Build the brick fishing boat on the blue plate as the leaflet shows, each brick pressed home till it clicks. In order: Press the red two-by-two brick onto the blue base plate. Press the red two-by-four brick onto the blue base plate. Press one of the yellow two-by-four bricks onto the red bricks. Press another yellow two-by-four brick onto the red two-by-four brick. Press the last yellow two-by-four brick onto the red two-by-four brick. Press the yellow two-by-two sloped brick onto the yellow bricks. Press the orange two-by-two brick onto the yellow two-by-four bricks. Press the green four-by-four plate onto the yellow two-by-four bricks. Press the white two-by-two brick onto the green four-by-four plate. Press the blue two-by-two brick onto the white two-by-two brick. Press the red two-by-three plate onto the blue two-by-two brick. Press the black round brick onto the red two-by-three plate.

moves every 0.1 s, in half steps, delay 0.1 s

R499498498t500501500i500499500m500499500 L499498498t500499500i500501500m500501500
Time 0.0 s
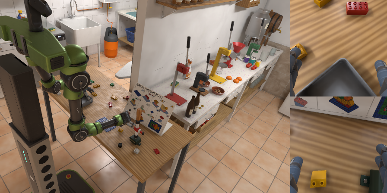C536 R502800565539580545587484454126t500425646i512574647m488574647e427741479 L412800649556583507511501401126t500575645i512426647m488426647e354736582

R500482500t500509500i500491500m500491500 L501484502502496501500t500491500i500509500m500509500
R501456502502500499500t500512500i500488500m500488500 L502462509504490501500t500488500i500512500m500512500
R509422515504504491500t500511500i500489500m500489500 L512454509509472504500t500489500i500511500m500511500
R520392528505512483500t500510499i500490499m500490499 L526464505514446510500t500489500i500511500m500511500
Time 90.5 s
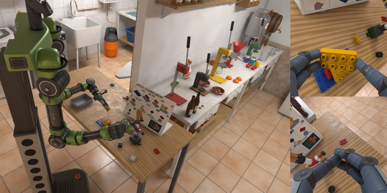C536 R518747490564569534518529406000t500498642i512500645m488500644e406741465 L455782591562576481522460411057t500536645i512462646m488462646e358739555

R461626411526546534500t500510494i500490495m500491495
R463616418523544529500t500504498i500496498m500496498
R468604425518542525500t500498500i500501500m500501500
R474584440513534520500t500495502i500503501m500503501
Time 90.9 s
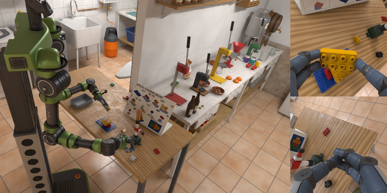C536 R512768475558576530487544411000t500498642i512500645m488500645e396740468 L455782591562577481522460411057t500536645i512462646m488462646e358739555

R482566452511526515500i500503501m500503501
R489540470506516510500
Rt500497501
R495506495499504502500m500502501
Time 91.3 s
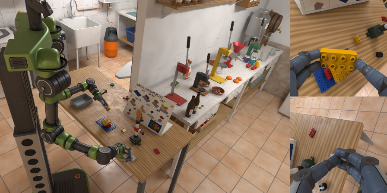C536 R509778467555579526471548417000t500496643i512502646m488502645e393740471 L455782591562577481522460411057t500536645i512462646m488462646e358739555

hold
Rt500497501
hold
Rt500497501i500502501 L497498497507506498500
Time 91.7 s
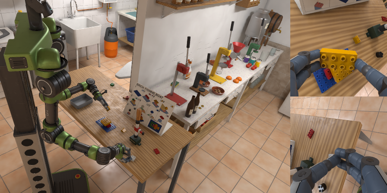C536 R509779467555580525470547417000t500495643i512502646m488503646e393739471 L455782591562577481523460411057t500536645i512462646m488462646e358739555

Rt500497501 L491498494520516493500
L486500490536530489500
Ri500501500 L481500487550542484500
Rt500504498i500496498m500496498 L478500482558552482500
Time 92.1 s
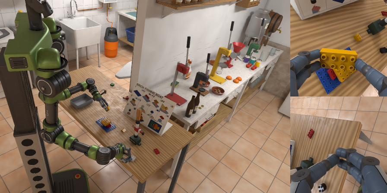C536 R509779467555580525470547417000t500493643i512504646m488504646e393739471 L454782590563576484511471405057t500536645i512462646m488462646e357739554

Rt500517491i500486493m500486493 L478500482563558481500
Rt500527482i500478486m500478486 L478500482563562481500
Rt500521487i500483490m500483490 L480500482560564483500
Rt500511493i500489494m500490494 L481500485558564482500t500466489
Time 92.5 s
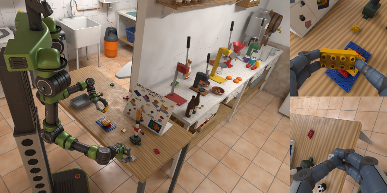C536 R509779467555580525470547417000t500500640i512499644m488499644e393739471 L451782588567573490477508403057t500536645i512462646m488462646e354738553

Rt500504498i500495498m500495498 L483500485558566482500
Rt500498501i500500501m500500501 L485500486556568482500
Rt500493503i500505502m500505502 L485500488554570483500
Rt500493503 L487500488552570483500
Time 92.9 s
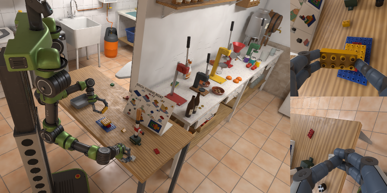C536 R509779467555580525470547417000t500498641i512501645m488501645e393739471 L448782585571569487446542427057t500536645i512462646m488462646e351738552

Ri500504501m500504501 L488502491552572484500
Rt500495502 L490502491552574484500
L490504491549574486500
Rt500511495i500491496m500491496 L491504494549574488500
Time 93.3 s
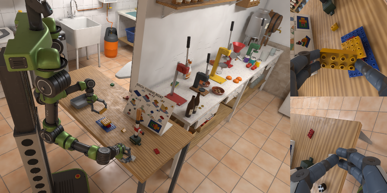C536 R509779467555580525470547417000t500492643i512505646m488505646e393739471 L446783583570568478429564471057t500536645i512462646m488462646e349737553

Rt500523487i500481490m500481490 L493506494546576489500
Rt500494503i500503502m500502502 L497506497546576489500
Rt500494504 L497508497546578491500
Ri500505502m500505502 L498510499545578493500
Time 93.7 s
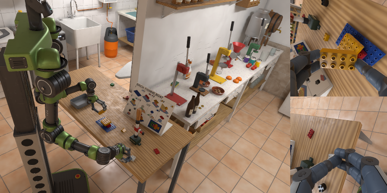C536 R509779467555580525470547417000t500495642i512502646m488502646e393739471 L446784582563571467432570521057t500536645i512462646m488462646e348737555

L500510500545578495500
Rt500501500m500501500 L499510502544578497500
Rt500502500i500499500 L500510500544580499500
Rt500503500i500499500m500499500 L502510501543580501500
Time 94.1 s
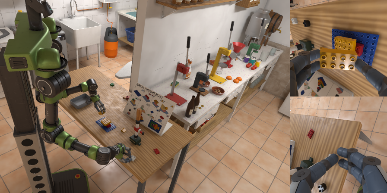C536 R509779467555580525470547417000t500491645i512506647m488506647e393739471 L445786582548579461454560565057t500536645i512462646m488462646e348738558

Rt500509495i500491496m500491496 L502512501543580503500
Rt500520487i500481490m500481490 L503512503541580502500
Rt500528480i500475485m500475485 L502512501540580504500
Rt500520486i500481489m500481489 L504512501540578506500
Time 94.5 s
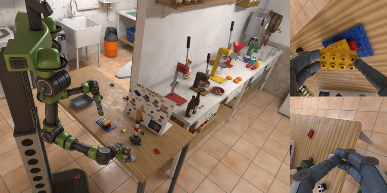C536 R509779467555580525470547417000t500497642i512501645m488501645e393739471 L446788583528589463492540591057t500536645i512462646m488462646e349738561

Rt500512493i500489494m500488494 L504510501542578507500
Rt500505497i500494497m500494497 L506510502542578507500
Rt500499501i500499500m500499500 L508510500541580509500
Rt500493503i500504502m500504502 L510510501539576508500
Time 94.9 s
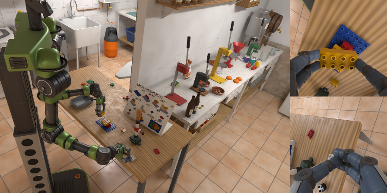C536 R509779467555580525470547417000t500499640i512499644m488499644e393739471 L446790583512596475529521593057t500536645i512462646m488462646e350739564

Ri500504502m500504502 L510510501537568510500
Rt500494502 L508514502529554508500
Ri500503501m500503501 L503520503521538506500
L501522504514522504500
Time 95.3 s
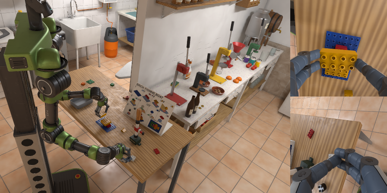C536 R509779467555580525470547417000t500496642i512501646m488501646e393739471 L448792584500600494564505577057t500536645i512462646m488462646e351739566

L499516502
L498510499502504499500
L498506499
Rt500510495i500491496m500491496
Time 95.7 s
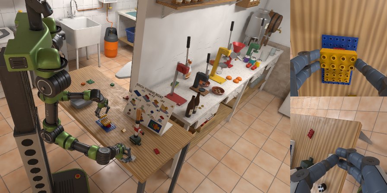C536 R509779467555580525470547417000t500492643i512504646m488504646e393739471 L448796584498600500571501570057t500536645i512462646m488462646e350739567

Rt500522487i500482490m500482490 L498502499500500500500
Rt500527482i500477486m500477486 L498500499
Rt500519488i500484490m500484490
Rt500510494i500490494m500490494
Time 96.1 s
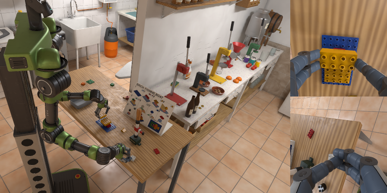C536 R509779467555580525470547417000t500499639i512499644m488499644e393739471 L448796584498600500571501570057t500536645i512462646m488462646e350739567

Rt500504498i500496498m500496498
Rt500498501i500501500m500500501 L498494499
Rt500492503i500505502m500505502 L498476499
Rt500492503i500505502m500505502 L498456499
Ri500504502 L498442499
L498438499
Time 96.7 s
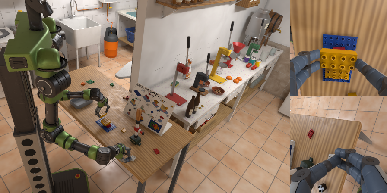C536 R509779467555580525470547417000t500496640i512502645m488502645e393739471 L448793584498600500571501570057t500536645i512462646m488462646e350739567

Rt500503499i500497498m500497498 L498456499
Rt500517492i500486493m500486493 L498476499
Rt500527483i500477486m500477486
Rt500523485i500480488m500480488
